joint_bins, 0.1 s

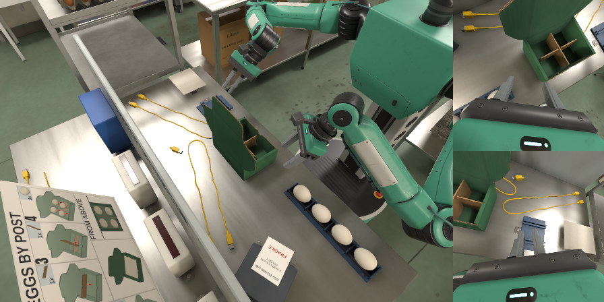R joints 73 59 -64 124 -130 85 30, 610 -279 113, 69 -3 -73, 35 -86 37, 17. L joints 65 26 -47 111 -122 101 32, 610 69 117, 41 -27 -87, -54 -84 1, 64. Torso joints 551. Base. Camera 967 360 726, -28 -52 -81, -87 49 -2

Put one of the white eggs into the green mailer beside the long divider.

124 142 126 130 123 111 105 41 134 136 119 132 128 130 150 147 128 128 128 128
